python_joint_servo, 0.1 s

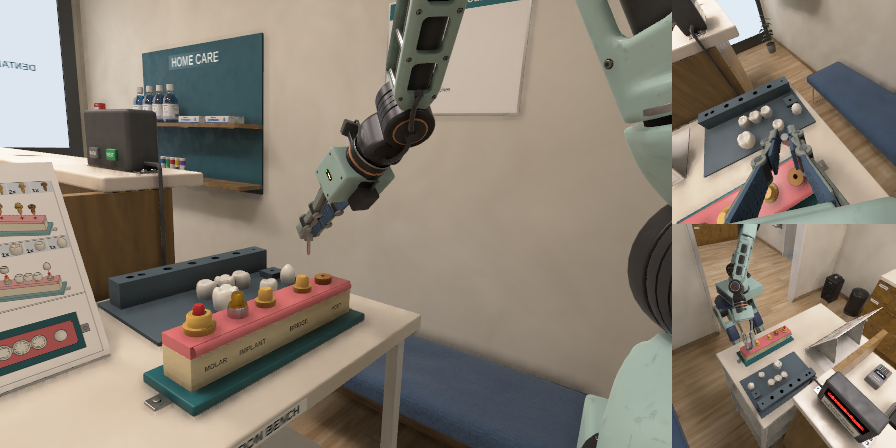R joints -18 21 -60 126 108 26 73, 526 -290 163, 68 -29 -67, -39 -92 1, 15. Torso joints 347. Camera 130 314 315, 49 -85 -20, -86 -50 4
arm.servo_j([-0.311, 0.375, -1.040, 2.194, 1.879, 0.450, 1.278])
arm.gripper.move(0.015)
torso.move(0.347)

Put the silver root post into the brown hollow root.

arm.servo_j([-0.390, 0.281, -1.104, 2.312, 1.949, 0.422, 1.141])
arm.gripper.move(0.000)
